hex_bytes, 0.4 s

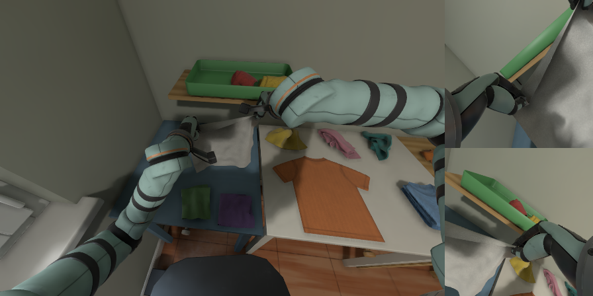R 103 269 354, -16 95 27, 19 -24 95, 0, tips 13 39 102, 17 46 105, 3 45 104. L -78 331 349, 10 84 53, 7 52 -85, 0, tips 13 -39 102, 16 -46 105, 4 -45 104. Base. Head -3 41. Camera 1353, 0 76 65, 100 -1 0

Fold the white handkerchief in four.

73A7269EE8098127D2FFF8008008008008008008008008007CD7A582C56E8C8801FFF800800800800800800800800800800800800800800
